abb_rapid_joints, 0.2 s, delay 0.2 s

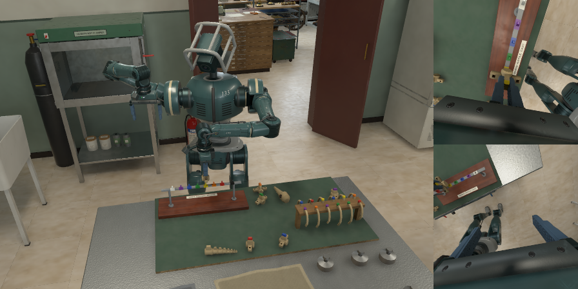R joints 0 119 32 123 -48 98 -136, 289 -300 415, 0 0 -100, 0 -100 0, 110. L joints 85 9 -84 88 86 -94 -3, 435 -36 202, -1 -1 -100, -99 -15 1, 9. Torso joints 495. Base. Camera 1748 76 1079, -87 -4 -49, -2 100 -3
T_ROB_R: MoveAbsJ [0.1,118.7,32.4,122.8,-48.3,97.8,-135.7], vmax, fine, tool0;
T_ROB_R: g_MoveTo 110.0;
T_ROB_L: MoveAbsJ [85.3,8.6,-84.2,87.8,85.6,-94.4,-2.5], vmax, fine, tool0;
T_ROB_L: g_MoveTo 9.2;
Set_torso [495.0];
Set_base [0.0,0.0,0.0];

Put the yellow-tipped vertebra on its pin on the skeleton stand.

T_ROB_L: MoveAbsJ [85.1,8.3,-84.6,87.9,85.0,-94.2,-2.6], vmax, fine, tool0;
T_ROB_L: g_MoveTo 0.0;
